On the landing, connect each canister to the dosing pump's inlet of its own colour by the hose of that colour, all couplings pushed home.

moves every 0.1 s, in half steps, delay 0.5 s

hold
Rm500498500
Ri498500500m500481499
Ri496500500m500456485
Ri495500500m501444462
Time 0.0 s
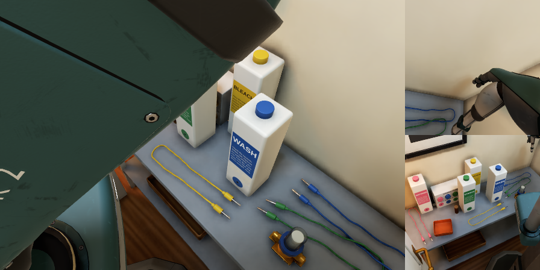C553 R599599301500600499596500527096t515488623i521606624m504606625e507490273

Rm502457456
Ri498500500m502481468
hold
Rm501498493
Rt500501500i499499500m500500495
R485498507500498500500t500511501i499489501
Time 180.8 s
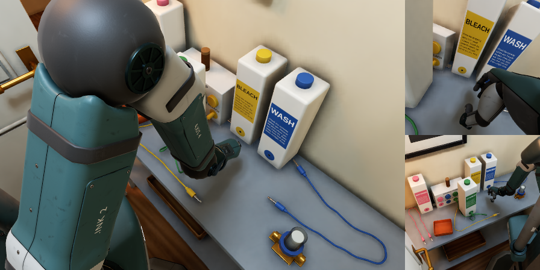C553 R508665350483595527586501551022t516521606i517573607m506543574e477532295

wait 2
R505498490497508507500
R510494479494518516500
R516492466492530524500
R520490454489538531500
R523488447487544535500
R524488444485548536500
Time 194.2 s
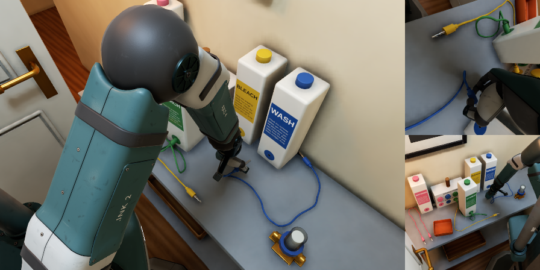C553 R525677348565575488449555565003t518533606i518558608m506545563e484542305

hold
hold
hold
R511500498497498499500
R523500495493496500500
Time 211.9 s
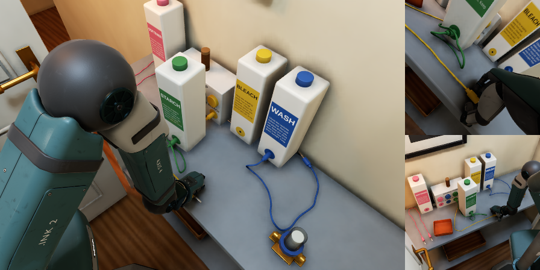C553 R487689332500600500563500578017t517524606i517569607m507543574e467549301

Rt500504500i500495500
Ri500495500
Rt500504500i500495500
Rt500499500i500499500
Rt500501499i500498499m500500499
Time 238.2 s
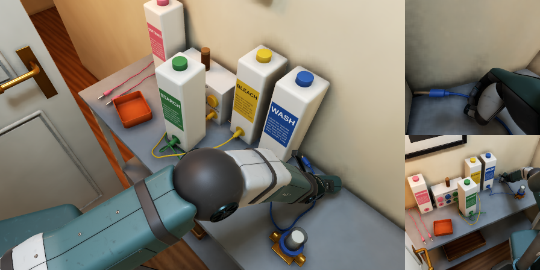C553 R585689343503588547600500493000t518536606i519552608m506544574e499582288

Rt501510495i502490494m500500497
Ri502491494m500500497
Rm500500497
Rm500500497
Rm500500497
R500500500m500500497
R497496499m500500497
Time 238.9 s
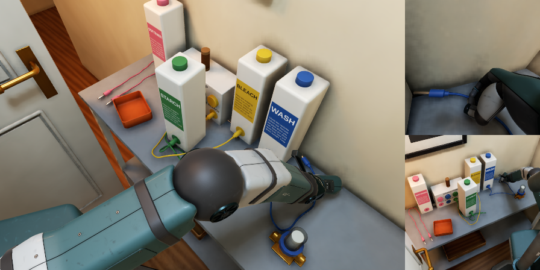C553 R585689343504588547600500493000t518536606i519551608m506544571e499582288

R496488498m500500497
R495478496t501508496i502492495m500500497
R495474496t500506497i501494496m500501498
R493478497t500505498i501495497
R496480498
R496490498
hold
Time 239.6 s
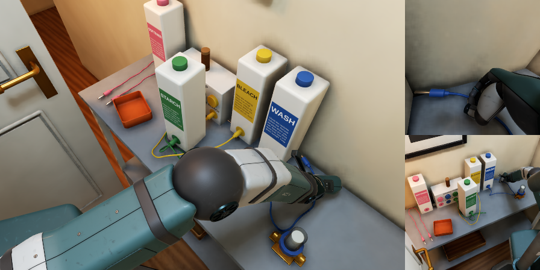C553 R584688343503588547600500493000t518536606i519551608m507544565e498581288

hold
hold
hold
R493490497
R484478494498498501500
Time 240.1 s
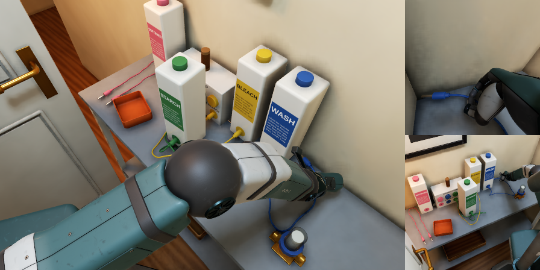C553 R583683342504588547600500493000t518536607i519551609m507545563e497576287

R474464489496496500500
R464454485496494500500
R452444481493492500500
R439440480491490501500
R424442478488486500500t500506497i501494496
R414448477487484501500t500507497
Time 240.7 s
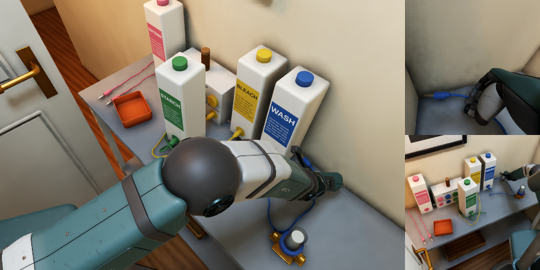C553 R582682342504588547600500493000t518536607i519551609m507545563e496573287

R408456479484480501500t501508496i502493495
R402462480483478499500i502492495
R399472484483474499500t501509495i502491494
R397482488482472498500m500500499
R395490492482468498500t501510495
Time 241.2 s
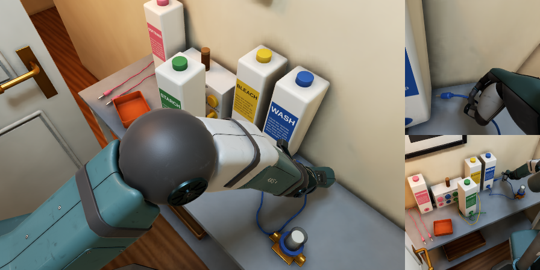C553 R567667336500592540600499501000t518536607i519551609m507545563e487555283

R391494494481466496500
R391496501482464495500
R392500510484462494500
R400504519485462495500
R411508524487464494500
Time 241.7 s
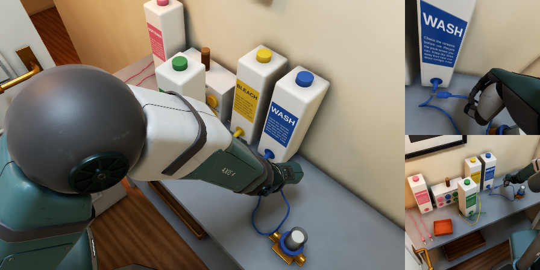C553 R545659330496596527598499519000t518537607i519551608m507545563e472538279

R424508525490468495500
R431506523492470495500
R442504521494476494500
R451504517495480496500t500507496i501493495
R464504514496484498500t500505498i501495497
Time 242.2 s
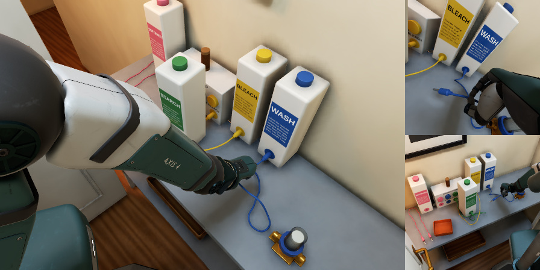C553 R515658329495599509585499552000t518537607i519551609m507545562e460531278

R474502512497490499500m500500501
R485500507500494500500
R495500503500498500500
hold
R500500500
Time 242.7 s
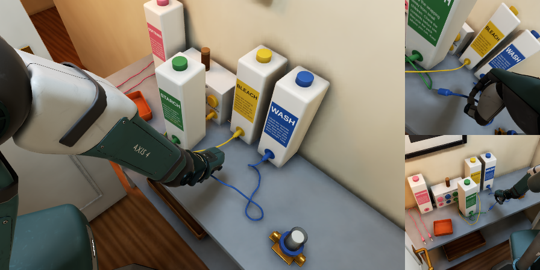C553 R500659334499600502571499571000t518537607i519551609m507545562e454529280

hold
hold
hold
hold
hold
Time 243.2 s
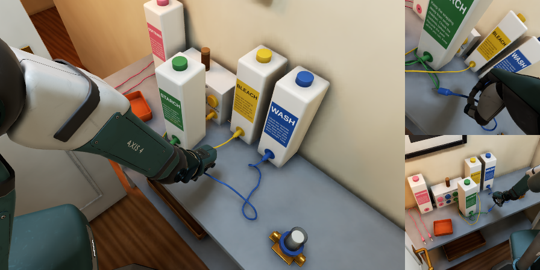C553 R496660335500600500566500575000t518537607i519551609m507545563e453529281

hold
hold
hold
R507510496500502500500
R516520492500504500500
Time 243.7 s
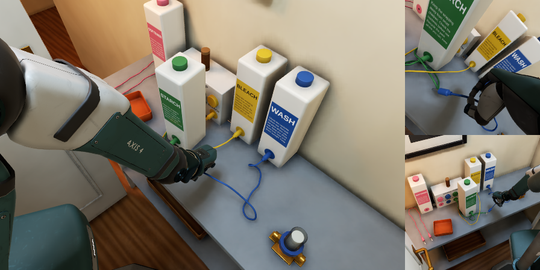C553 R496660335500600500566500575000t518537607i519551609m507545563e453529281

R526534485500508500500
R535542480500510500500
R536552474500510500500
R536560472500510500500
R532560472500510500500
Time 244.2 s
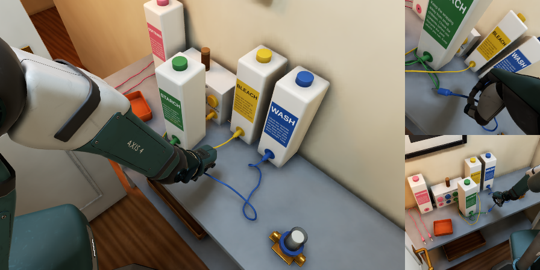C553 R496661335500600500566500575000t518537607i519551609m507545563e453529281

R528554473500510500500
R521548477502508499500
R517544482
R510538486500504500500
R509532487
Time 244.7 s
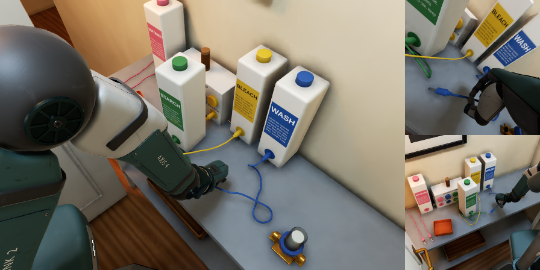C553 R504673330500600500572500569000t518537607i519551609m507545563e464537287

R506522491500502500500
R506516494t500505497
Rt500501498i500500497m500500502
Rt500494501i499509499m500499507
Rt499490500i498516499m500500507
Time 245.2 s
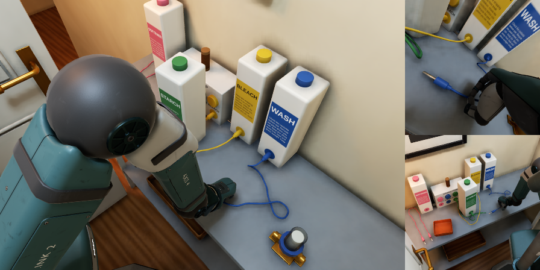C553 R509685325500600500577500564000t518537607i519551609m507545563e474547291

Rt499489500i498515500m500499505
Ri499509500m500500502
R500500500t500497500m499500504
hold
Rm500500503
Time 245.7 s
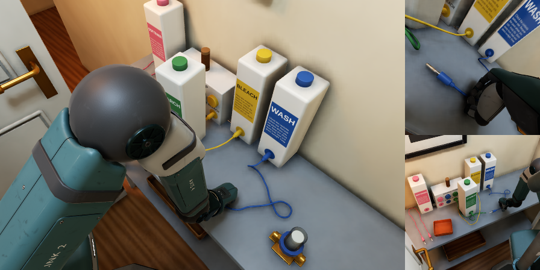C553 R510689324500600500577500563000t518536606i519553607m507544565e477550292

hold
hold
R500486500t499495500i499505500
R500470500
R495452503500498500500
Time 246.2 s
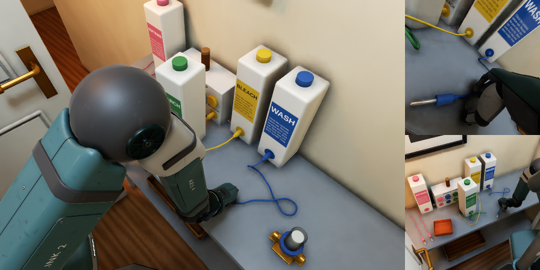C553 R510689324500600500577500563015t517525606i517568607m506544573e477550292

R488444508500496500500
R486448511500496500500
R488456510500496500500
R489468509
R492478505500498500500
R496488505
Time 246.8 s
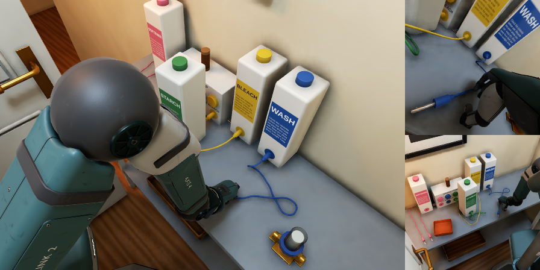C553 R510683324500600500577500564022t516521607i517573608m506544574e473545290

hold
hold
hold
hold
R499500498498508508500
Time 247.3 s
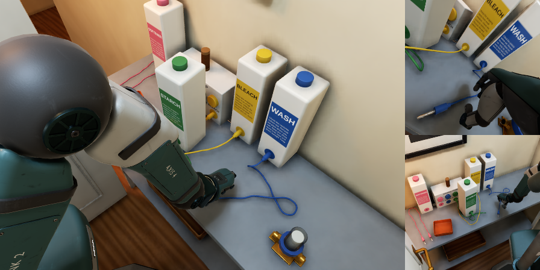C553 R507673326500600500575500566023t516521607i516573608m506544574e466537285

R497500499499516517500
R498502501498528527500
R496502500497536535500
R496502500494542539500
R494502499492546539500
R494504499489548538500
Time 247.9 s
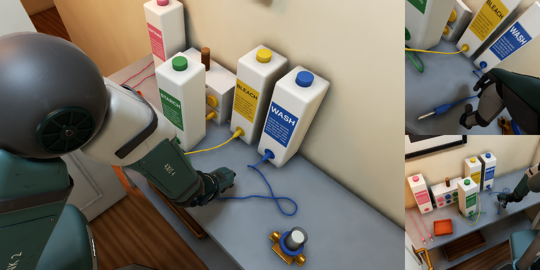C553 R506672327498600500576502565023t516521607i516573608m506544574e465537285

R494504499488548536500
R494504499484548534500
R493504497483548532500
R493504497479550530500
R492504498478550529500
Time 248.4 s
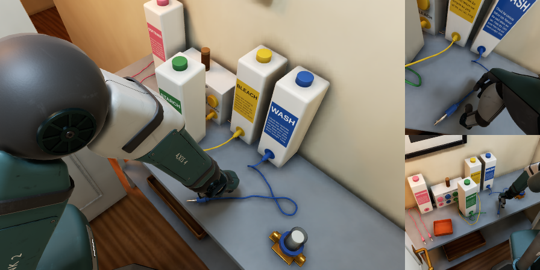C553 R504673327468595502588529536023t516521607i516573608m506544574e466537285

R491504501474550526500
R490504499472548523500
R488504500469548522500
R488504500467548519500
R488504500463546517500
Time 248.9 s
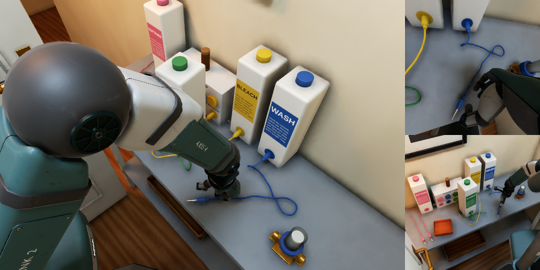C553 R501673327443581510581558491023t516521607i516573608m506544574e469541288

R488504500460544516500
R488502500458542513500
R488500500458540508500
R488498503458536505500
R489496502460530504500
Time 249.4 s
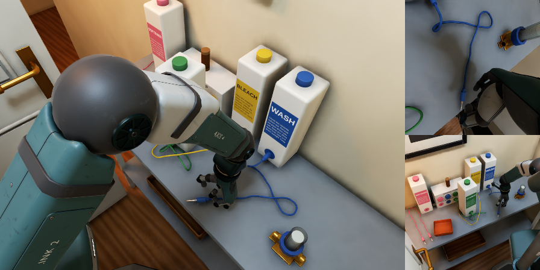C553 R498674327433572519553563443023t516521607i516573608m506544574e474548293

R491494501463526502500
R493494500465522501500
R494496502469518501500
R494502502474514500500
R494510502478510500500
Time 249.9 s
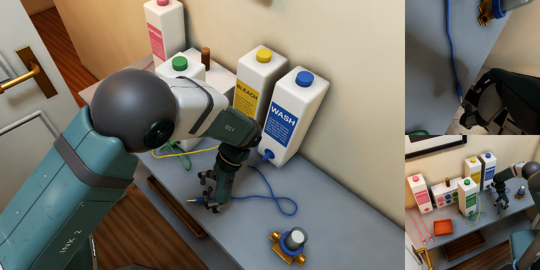C553 R495674327433572518521542412023t516521607i516573608m506544574e478559300

R496518500483508499500
R498522501488506500500
R500520500
R500512500
R499504498500500500500
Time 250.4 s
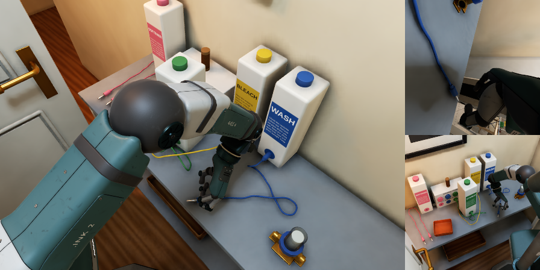C553 R493673328435576508500510400023t516521607i516573608m506544574e479567306

hold
hold
hold
R499510498
R499522498
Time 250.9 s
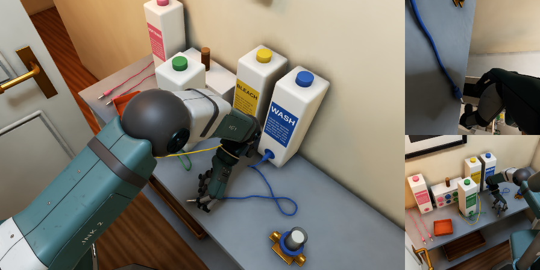C553 R492678328436576503495500400023t516521607i516573608m506544574e480574308

R499530498
R499532498
R500528500
R500524500
R500520500
R500514500t501505500i501495500
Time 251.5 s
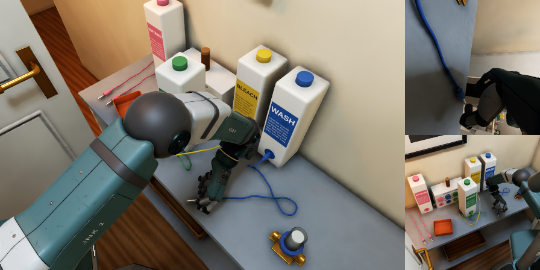C553 R492681328435576503495500400023t516521607i516573608m506544574e481575309

hold
Ri501495500
Ri500495500
Rt500502500i500495500
Ri500495500
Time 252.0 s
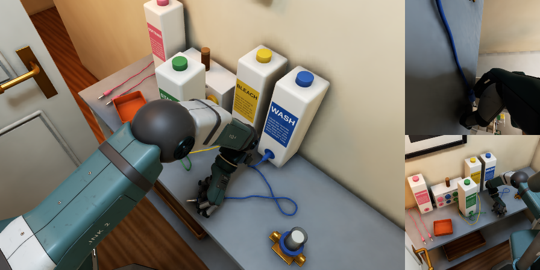C553 R492688327435576503496500400022t516521607i517573608m506544574e482580310

Rt501503500i501495500
Rt501503500i501495500
Rt501504500i501495500
Rt500504500i500495500
Rt500504500i500495500
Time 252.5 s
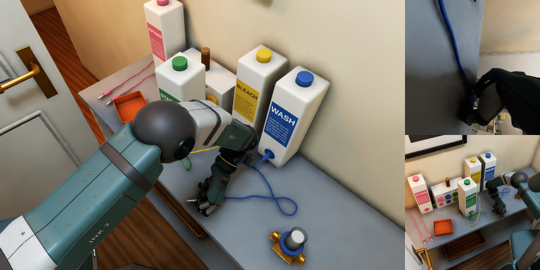C553 R492688328436576503495500400014t517526607i517566608m506544574e482581310

Rt500502499i500498499
Rt501509495i502491494m500500498
Rt502516491i503485490m500500497
R502502499500502496500t502513494i503487492m500500497
R502500499499512479500t501509496i502489494m500500497
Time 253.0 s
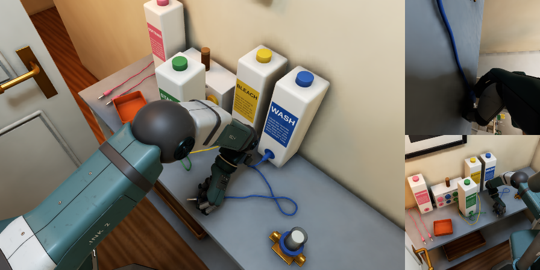C553 R492688328436576503495500400006t517530607i518559608m507544574e482581310

R499500498495524463500t500510494i502487492m500500497
R497500499491532453500t500512493i503486491m500500497
R498500501491538453500t500510495i502487492m500500497
R500502500491534463500t501511494i501485491m500500497
R500500500493526474500t501507496i502489493m500500497
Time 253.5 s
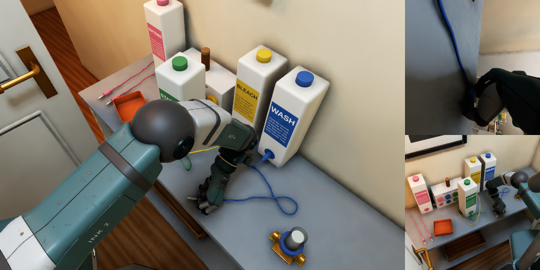C553 R492688328438578504494500400003t518533606i518559608m507544571e482580310

R498500501496514486500t500504498i501492495m500500497
R500500500t501505498i501490494m500500497
Rt500503498i500491495m500501498
Rm500501498
hold
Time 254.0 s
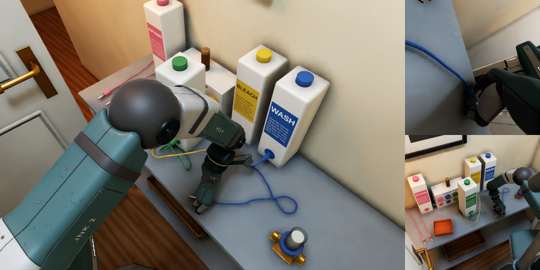C553 R493689328473596510466500406002t518534605i519558608m507544566e477569309

hold
R500490500
R500480500
R499466498
R498456501503496501500
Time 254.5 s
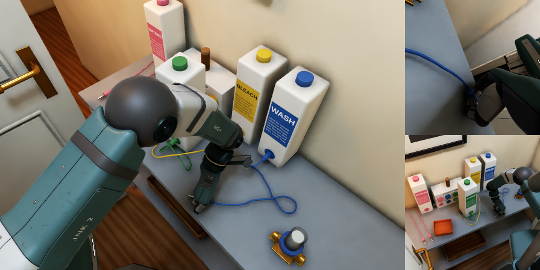C553 R493688328477597510462500408003t518534605i518559608m507545563e476568308

R497446502511488502500
R496440505517482504500
R496450505524474504500t500504498i502490494
R494468506529466505500t501506497i503488492
R491482508534458504500t501508496i503486491
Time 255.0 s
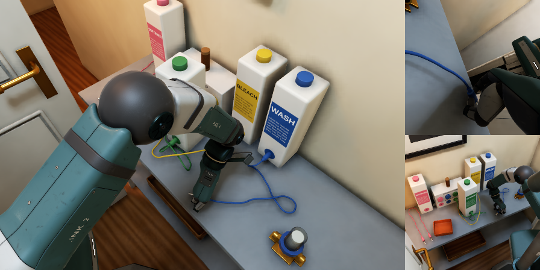C553 R493683328477597510462501407003t518534605i518559608m507545562e475565307

R492492510535454503500t501510495i502485490
R491494513534452502500t500506497i499488493
R491492513533450500500t500503499i500491495
R491490513532448498500
R491488513533446496500
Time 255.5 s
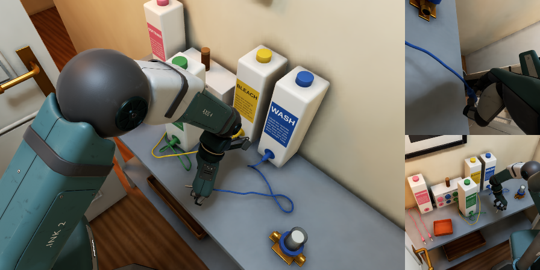C553 R492672330470592524484520403003t518534605i521559608m507545562e470552301

R491486513530446495500i502491494
R491484515526446493500
R491484515525448491500
R491484513522452490500
R492484510518458491500
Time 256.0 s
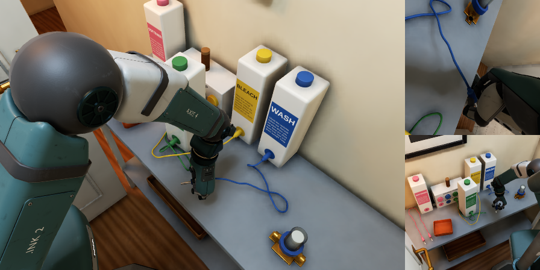C553 R489669334455583534526548416003t518533606i518559608m507545562e465543296

R494486509513464491500
R495492508512474492500
R497494507508482495500
R499496503503490498500
hold
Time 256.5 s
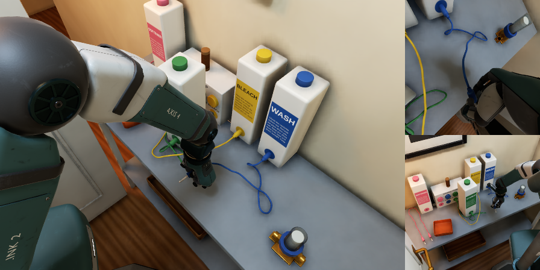C553 R486665337446579529562561451003t518533606i518559608m507545562e459537291

hold
hold
hold
R502500499
B500500501
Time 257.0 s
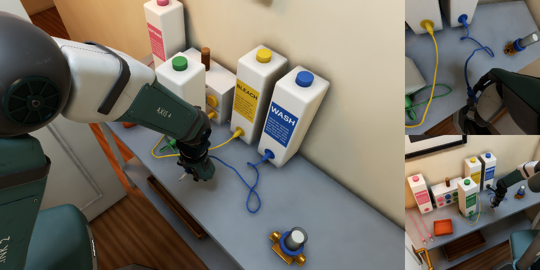C553 R485663339445580524573560468003t518533606i518559608m507545562e457535289

B500500502
hold
B500500503
R502500496 B500500503
B500500504
R504500495502502499500 B500500504
R505500497 B500500504
R505498497500502500500 B500500505
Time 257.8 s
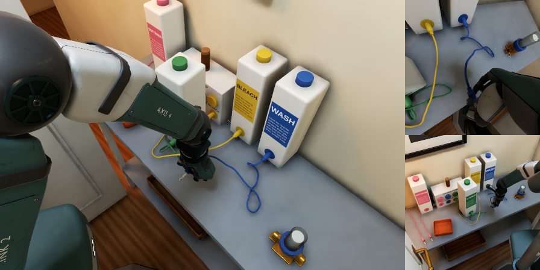C553 R485663339445580524573560468003t518533606i518559608m507545562e457535289

R505498497 B500500505
R504500495500502500500 B500500506
R506500494 B500500506
R507500493500502500500 B500500507
R510500493500502500500 B500500507
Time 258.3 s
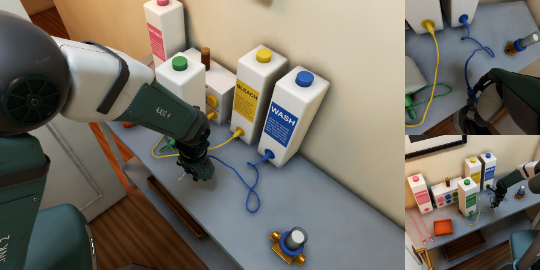C553 R485663339445580524573560468003t518533606i518559608m507545562e457534289

R509500492500502500500 B500500507
R507500493500502500500 B500500507
R509500492500504500500 B500500508
R511500491 B500500509
R511500491500504500500 B500500509
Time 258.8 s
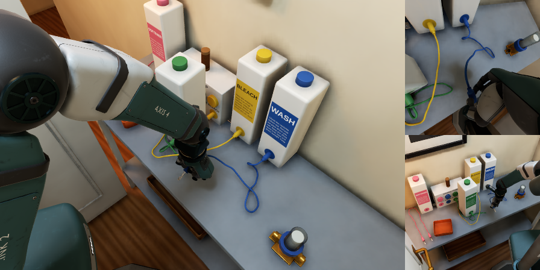C553 R484663339445580524573560469003t518533606i518559608m507545562e456534289

R511498491t498504498i502490494 B500500510
R511498491500504500500 B500500510
R511500491 B500500510
R512500490500504500500 B500500511
R514500489500504500500 B500500512
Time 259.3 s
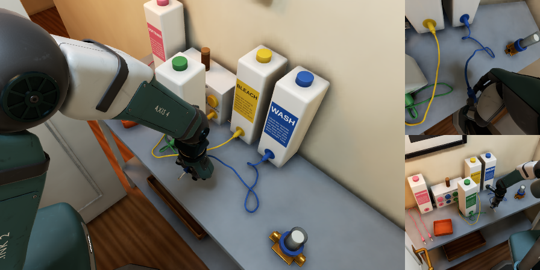C553 R484663339445580524573560469003t518533606i518559608m507545562e456534290

R514500489500504500500 B500500512
R514500489500504500500 B500500512
R516500487500504500500 B500500512
R516500487500504500500 B500500513
R516500487500506500500 B500500513
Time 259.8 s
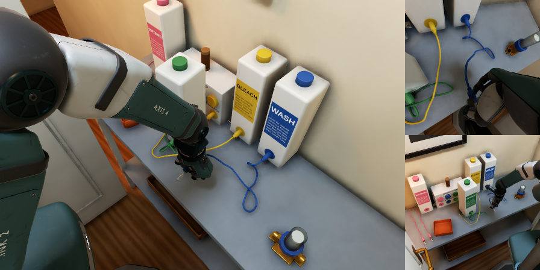C553 R484663340445580523574560469003t518533606i518559608m507545562e456534290

R517500486500506500500 B500500514
R517500486500506500500 B500500514
R517498486500504500500 B500500515
R516498485500504500500 B500500515
R518500484500506500500 B500500515
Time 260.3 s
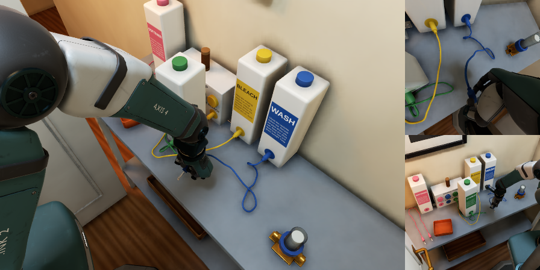C553 R483663340444580523574560469003t518533606i518559608m507545562e456534291

R521500484500506500500 B500500515
R521500484500506500500 B500500516
R521500484502506499500 B500500517
R518500484502506499500 B500500517
R521500484500506500500 B500500517
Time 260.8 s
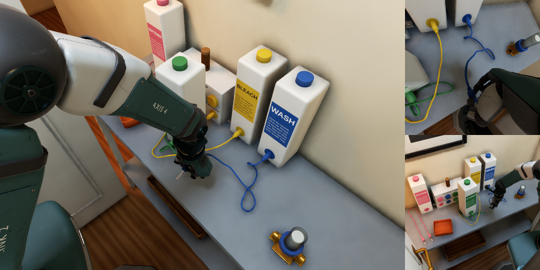C553 R483663340444580523574560470003t518533606i518559608m507545562e455534291

R522500483500508500500 B500500517
R524500482500508500500 B500500518
R523498480500506500500 B500500518
R521498481500506500500 B500500519
R521500481500508500500 B500500519
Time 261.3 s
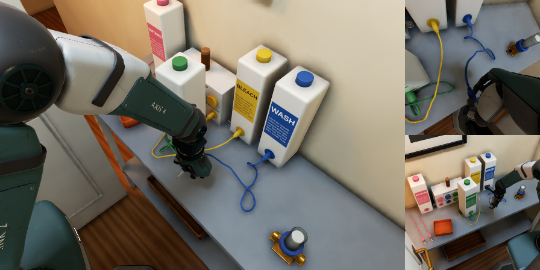C553 R483663340444580523574560470003t518533606i518559608m507545562e455534292

R523500480500508500500 B500500519
R525500479500508500500 B500500519
R526500481500508500500 B500500520
R526500481500508500500 B500500521
R525500479500506500500 B500500521
